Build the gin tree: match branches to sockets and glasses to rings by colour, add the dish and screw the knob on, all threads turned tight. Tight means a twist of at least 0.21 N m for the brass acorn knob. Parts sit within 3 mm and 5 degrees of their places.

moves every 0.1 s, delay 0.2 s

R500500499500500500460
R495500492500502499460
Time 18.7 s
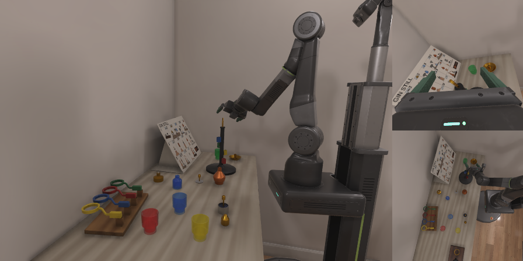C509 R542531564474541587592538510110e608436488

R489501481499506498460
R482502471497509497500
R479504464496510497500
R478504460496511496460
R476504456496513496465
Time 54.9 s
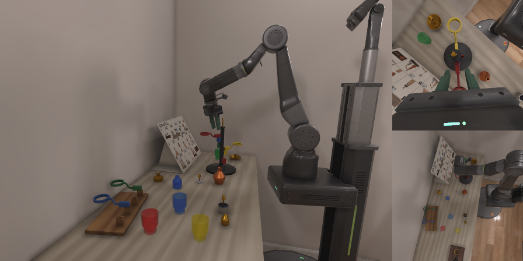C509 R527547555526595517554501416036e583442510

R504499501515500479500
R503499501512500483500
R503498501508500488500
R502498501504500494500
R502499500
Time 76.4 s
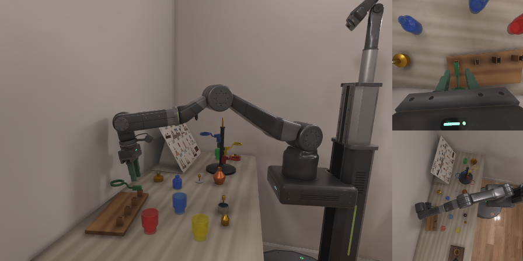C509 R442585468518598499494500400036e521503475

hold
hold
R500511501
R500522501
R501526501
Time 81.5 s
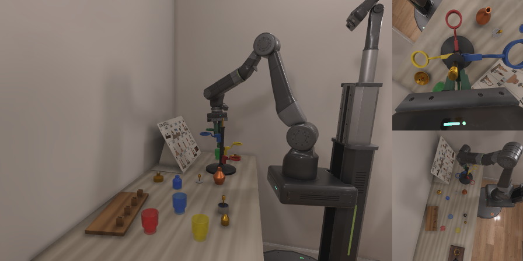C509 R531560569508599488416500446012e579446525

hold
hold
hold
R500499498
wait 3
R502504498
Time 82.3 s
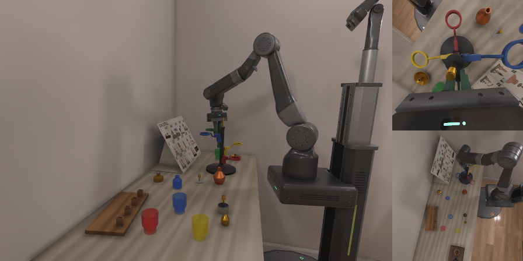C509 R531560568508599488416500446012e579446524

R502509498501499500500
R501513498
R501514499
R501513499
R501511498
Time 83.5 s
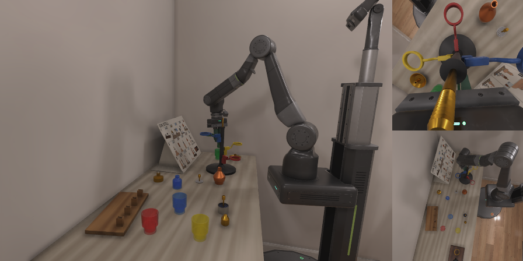C509 R531568568508599488417500445012e575448526

hold
hold
hold
hold
R499485502
R495470503500501500540
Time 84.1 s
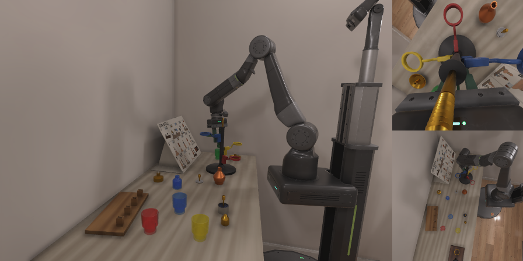C509 R531569568508599488417500445030e575448527

R485463498496504497540
R474463490490508494540
R464467482486511492540
R460473474484513491540
R461481465483515492531
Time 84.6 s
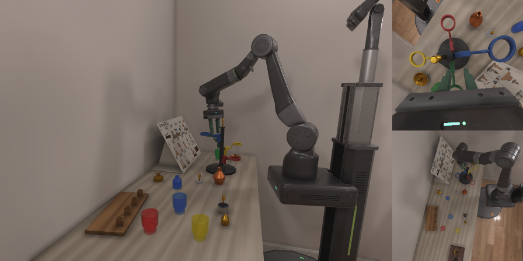C509 R525554567511597480413500450030e576447526

R466487457483516494500
R474493449485516496500
R481498445488516497500
R486503444490515498500
R490507444492515499500
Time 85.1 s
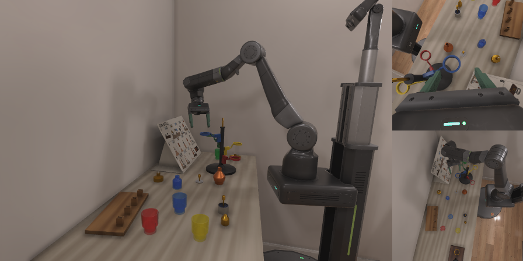C509 R505545548512585449403500476082e565453527

R492511445493514500500
R494513445494514500500
R495516446495514500500
R496517447496513500500
R496520449496513501500
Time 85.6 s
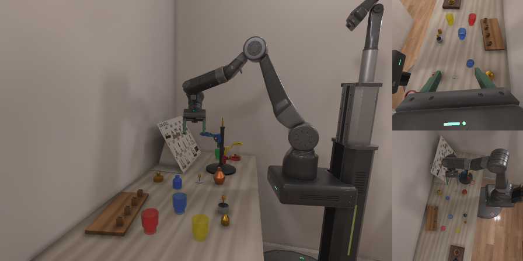C509 R497549518498577436400500503082e566451519

R496522450497513501500
R497523451498513501500
R498524452498513501500
R498525453499512500500
R498527454499512500500
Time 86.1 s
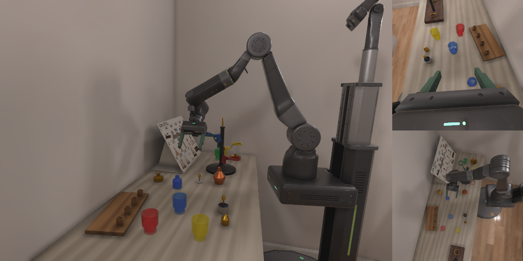C509 R494561491481573434404500527082e566449509

R499528454499512501500
R499527455500512501500
R499527455500512500500
R499526457499512500500
R499521466499509500500
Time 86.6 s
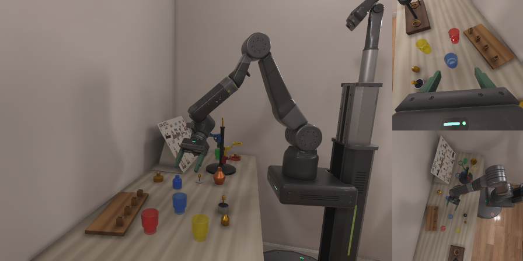C509 R491576465466571439412500548082e560453497

R500515476500506501500
R500507488500504501500
R501501497
hold
hold
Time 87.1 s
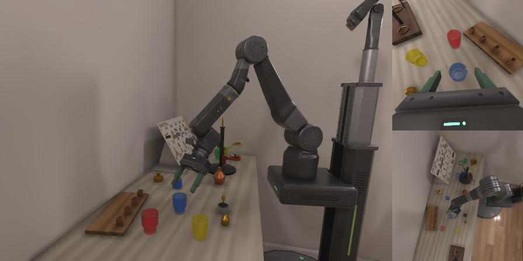C509 R490586448457571444421500561082e554458487

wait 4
R501499501
hold
hold
hold
R498508498
R496517495
R495522493
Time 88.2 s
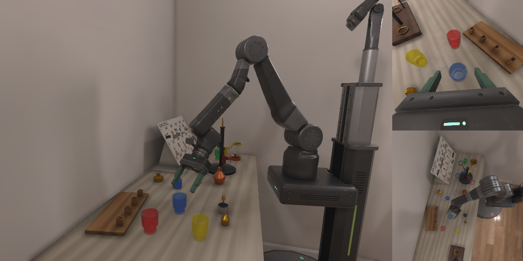C509 R490586449457571444421500561082e554458487

R495522492500499500500
R496519493
R497514494
R498507497
hold
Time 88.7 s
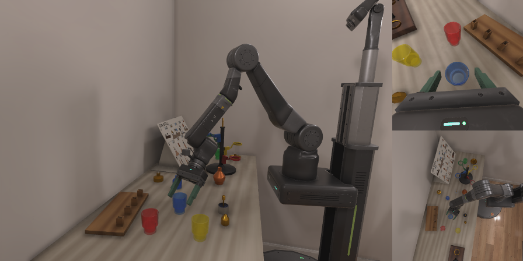C509 R487597445458571444420500560082e544466484

R501499501
R501499501500500500460
R501499500500500500460
R501499500500500500460
R501499500500500500460
R501499501500500500460
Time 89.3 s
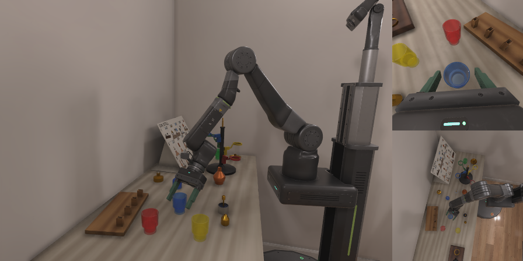C509 R486599444458571444420500560074e543468484

R501499501500500500490
R501499501500500500490
R501499500500500500490
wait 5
R501487503500501500500
R502474508500502500500
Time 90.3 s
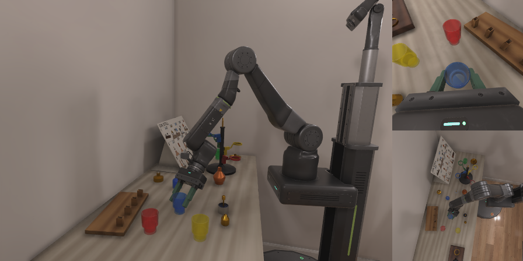C509 R486599444458571444420500560052e543468484

R505467519500503500500
R506466530500505500500
R507467537500507500500
R508469540500508500500
R509470542501508500500
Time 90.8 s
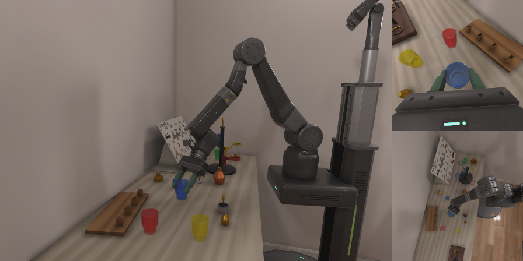C509 R488586452455571446423500564052e553458488

R509471542501508500500
R508471542501509500500
R508471542501509500500
R509470542501508500500
R509470543500508500500
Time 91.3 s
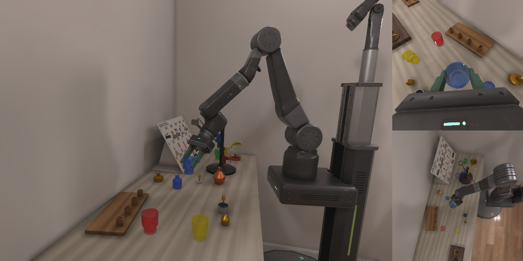C509 R493570475448572454434500575052e572446498

R508470542500509500500
R508470542501509500500
R508471542501509500500
R508472543501509499500
R509474545501509499500
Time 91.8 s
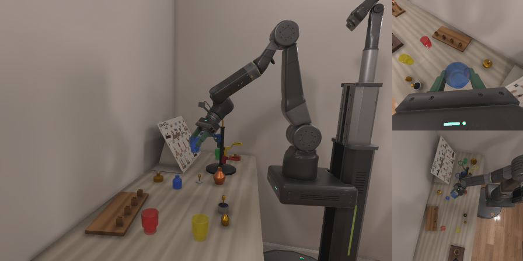C509 R498553498441572464447500585052e592439503

R509477546501510500500
R509481548501510500500
R509484549501510500500
R509489549500511500500
R509495546500511499500
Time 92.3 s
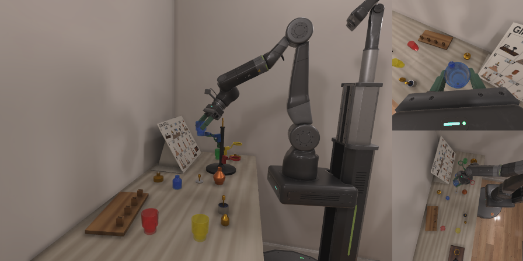C509 R504540523436573475463499593052e605436505

R507502534501508499500
R504507521501505500500
R502507510
hold
hold
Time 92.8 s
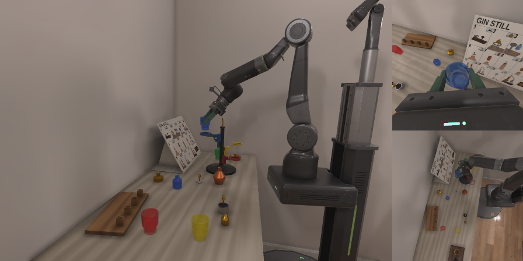C509 R509539544434574486479499598052e606436507

hold
R500499499
hold
R500499499
hold
R500499499
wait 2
R500505500
R500511500
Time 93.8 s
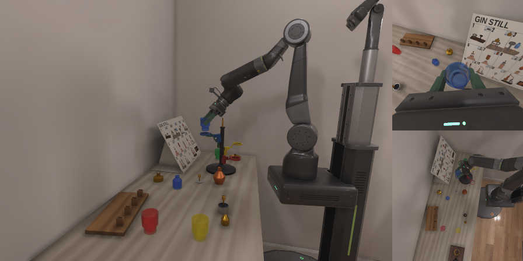C509 R509539544434574487479499598052e605436507

R500515500
R501516499
R501516499
R500514500
R500507500
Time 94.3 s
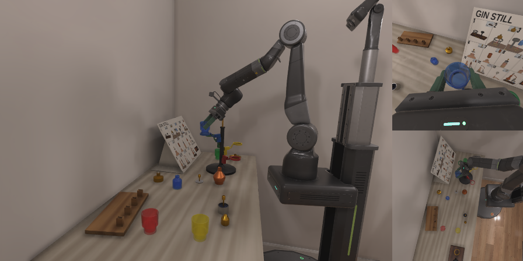C509 R509545544434574487479499598052e601437510

hold
R501500499
hold
hold
hold
R501500499500500500520
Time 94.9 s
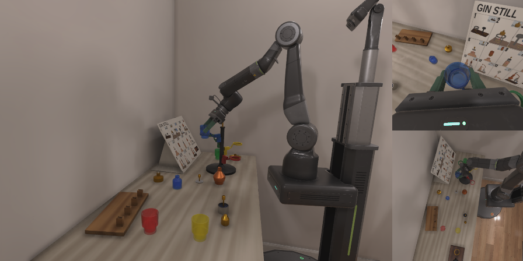C509 R509549544434574487479499598052e598438512

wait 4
R500499500
hold
hold
R506487501
R512474500500500500509
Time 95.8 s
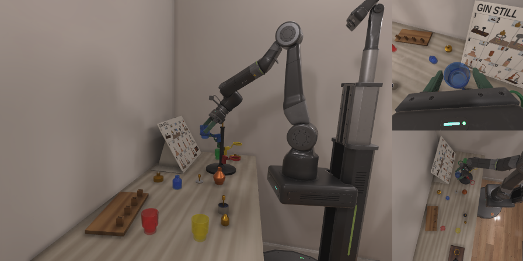C509 R509549544434574487479499598072e598438512

R510466490500497502500
R502467478499495504500
R490480465498493506500
R480495454497491507500
R477506450497491506500
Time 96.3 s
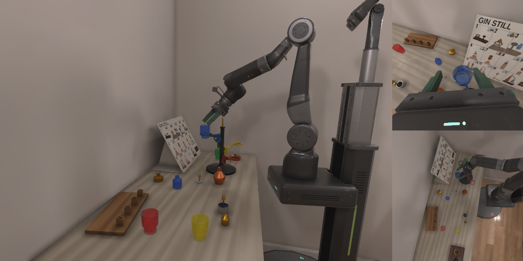C509 R512536540432572484476499597081e610436505

R479512450498491505500
R482516450498491504500
R483519451498492503500
R484521451498493503500
R485522451498493502500
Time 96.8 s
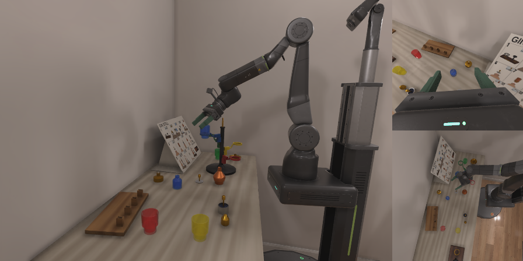C509 R500539514429564470460499592081e604436505

R486522451499493502500
R486522452499493502500
R487523452498493502500
R487523452498493502500
R487522452498493502500
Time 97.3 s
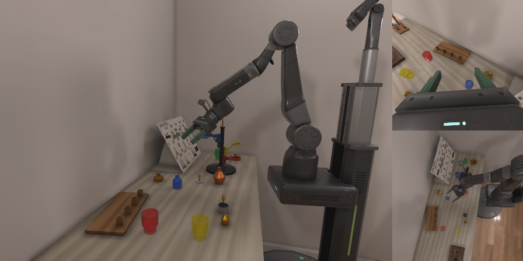C509 R490551488431560459449499586081e587440503

R487523452498493502500
R487523452498494502500
R488523453498494502500
R488523453499494502500
R488524453499494502500
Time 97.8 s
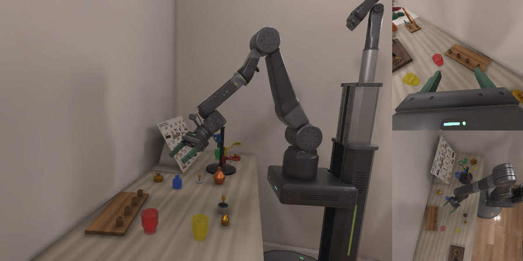C509 R482563461435556449438500579081e567448497

R488524452498494501500
R488523453498494501500
R488522453498494502500
R489521455498494502500
R492518464498495501500
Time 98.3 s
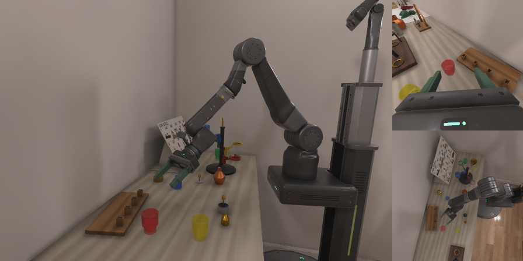C509 R474576435439553441430500571081e550461485

R495513475498496501500
R497506488
hold
R501499501
hold
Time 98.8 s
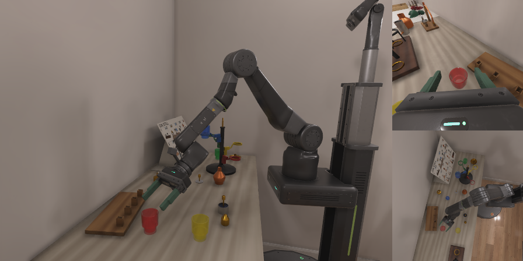C509 R468585418443550434424500566081e541472476

hold
hold
hold
R502499502
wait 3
R499507499
R497516496
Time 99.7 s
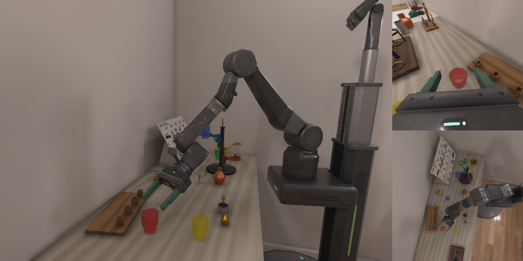C509 R469585418443550434425500566081e541471476

R495522493501500500500
R494522492
R495519494
R496514496
R499507498
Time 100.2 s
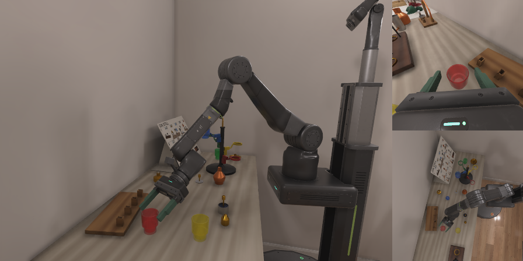C509 R466594416443551435424500566081e536479473

hold
R501499501
R501499501500500500460
R500499501500500500460
R500499501500500500460
R501499501
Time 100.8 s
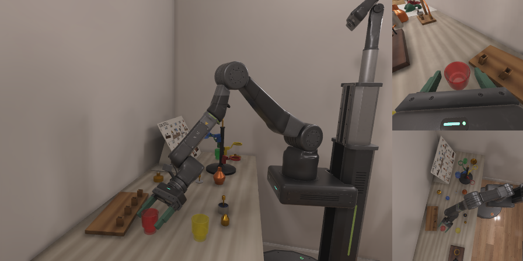C509 R465598414443551435424500566081e534483472

hold
R501499501500500500460
R501499501500500500490
R501499501499500500490
R501499501499500500490
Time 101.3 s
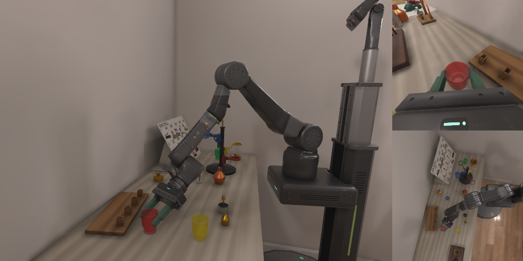C509 R465598414443551435424500566052e534483472

hold
hold
R501499500
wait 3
R503487505
R507475511500502501500
R515474524500504501500
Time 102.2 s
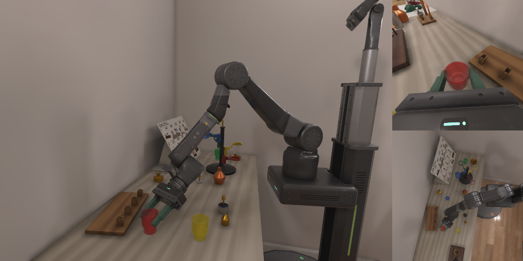C509 R465598414443550435424500566052e533483472

R523480536500505500500
R526484544500506500500
R527487545500507500500
R528490546500507501500
R528491546500506501500
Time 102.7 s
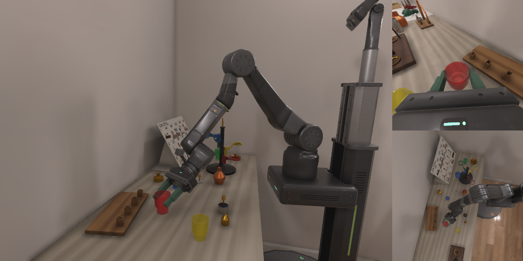C509 R475587429438550439430500571052e542470481

R528491546500507500500
R529491546500507500500
R529490545500507500500
R529490545500507500500
R529490545500507501500
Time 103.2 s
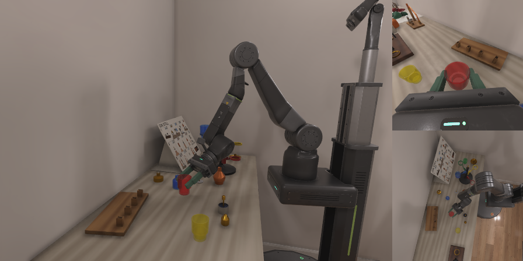C509 R491582454430550448440499580052e549461496

R529490546500508501500
R529490545500508500500
R529489545501508500500
R529489545501508500500
R530490545500508500500
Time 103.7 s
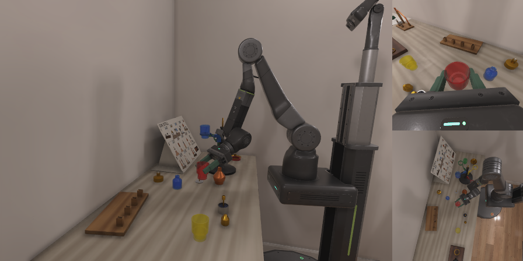C509 R508577479423549459452499588052e559454512

R530490545500508500500
R530490545500509501500
R530491545501509501500
R530491545501509500500
R530491545500509500500
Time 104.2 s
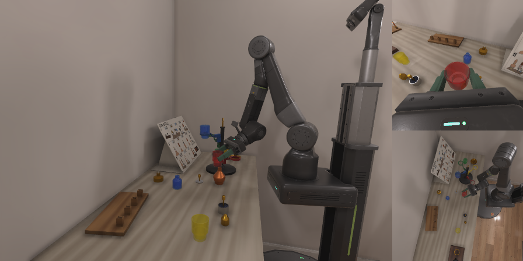C509 R525571503418549471466498594052e576448528

R529492545500508500500
R528495544501508500500
R526497540501508499500
R520502531500506499500
R513507521501504500500
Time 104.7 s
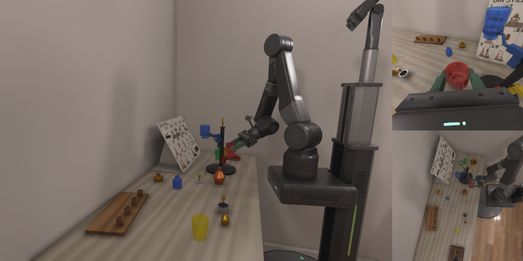C509 R542566527414548485482497598052e597444535

R506506511
R501502503500501500500
hold
R500500499
R500501500
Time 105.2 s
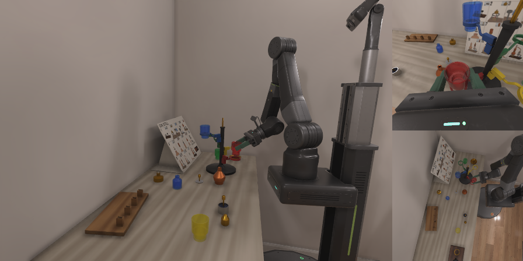C509 R549568537413549491489497599052e602445542

R500505499
R499511499
R499515499
R499516499
R500515499
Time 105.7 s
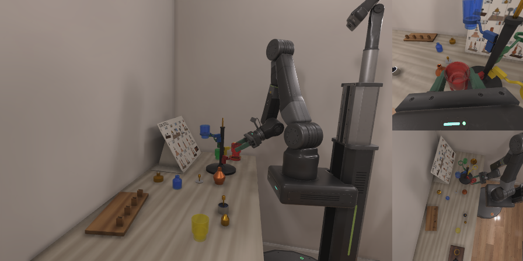C509 R549571536413549491489497599052e600448547

R501513499
R500508499
R500502499
hold
hold
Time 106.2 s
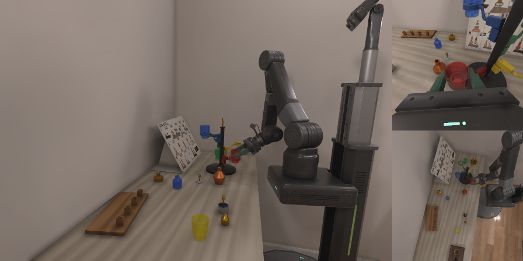C509 R549578537413549492489497599052e596457562

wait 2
R500500498
R499501498
hold
R500500499
R500500499500500499500
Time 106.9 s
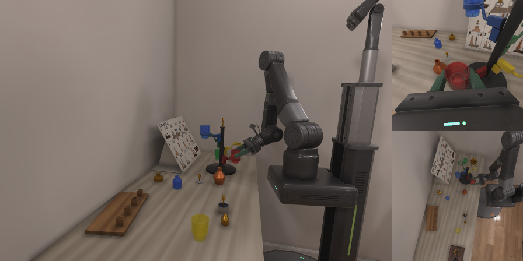C509 R549578536413549492489497599052e596457562

hold
R500500499500500500520
hold
hold
hold
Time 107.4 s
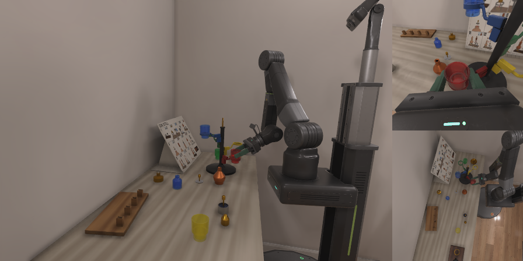C509 R549578536413549492489497599052e596457561

hold
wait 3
R506487499
R511474498500500500510
R510467487500497500500
R503469475500493499500
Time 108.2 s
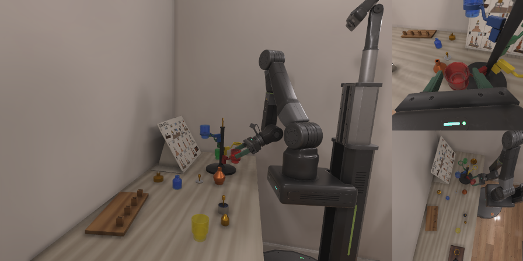C509 R549576536413549491489497599072e598454558

R491480462500490498500
R481493452500489498500
R478501449500488499500
R479504449500488499500
R480506448500488499500
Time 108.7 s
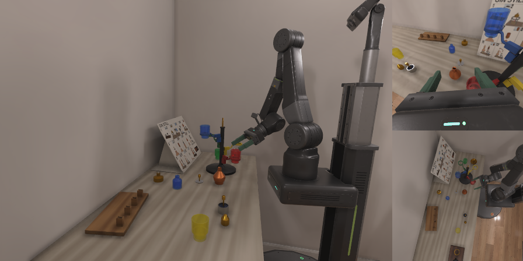C509 R547564521416551480475498597082e602440526

R481508447500488499500
R482509448500488499500
R483510448500489500500
R483511448500489500500
R483511448499489499500
